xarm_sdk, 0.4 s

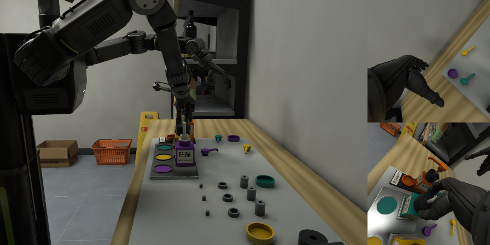R 478 -8 993, 0 -1 -100, 50 87 -1, 41, tips 13 12 104, 20 65 106, 5 66 105, -8 35 48, -18 33 44. L 662 131 1092, 1 0 -100, -92 40 0, 81, tips 13 10 103, 18 -89 104, 3 -90 105, -11 -90 102, -24 -88 86. Base. Camera 275 -942 1217, 21 95 -24, 98 -22 0
right.set_servo_cartesian([478.2, -8.2, 992.9, -179.6, 0.2, 149.9])
right.set_gripper_position(432)
right.move_thumb(12.7, 11.9, 104.5)
right.move_index(20.2, 65.3, 105.6)
right.move_middle(5.5, 65.7, 105.1)
right.move_ring(-8.2, 34.7, 47.7)
right.move_little(-18.0, 33.5, 43.7)
left.set_servo_cartesian([661.6, 131.5, 1091.8, -179.7, 0.1, -113.3])
left.set_gripper_position(850)
left.move_thumb(12.7, 10.3, 103.3)
left.move_index(17.7, -89.0, 104.3)
left.move_middle(3.3, -89.5, 105.2)
left.move_ring(-10.5, -90.1, 102.1)
left.move_little(-23.6, -87.9, 85.7)
base.move(0.0, 0.0, 0.0)

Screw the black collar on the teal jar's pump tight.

right.set_servo_cartesian([477.9, -8.9, 991.6, -179.4, 0.4, 120.9])
right.set_gripper_position(274)
right.move_thumb(13.7, 26.0, 102.5)
right.move_index(19.0, 57.1, 104.6)
right.move_middle(5.3, 57.4, 103.3)
right.move_ring(-8.2, 34.9, 47.4)
right.move_little(-17.7, 33.5, 43.7)
left.set_servo_cartesian([662.1, 130.8, 1091.8, -179.7, 0.1, -113.3])
base.move(0.0, 0.1, 0.0)
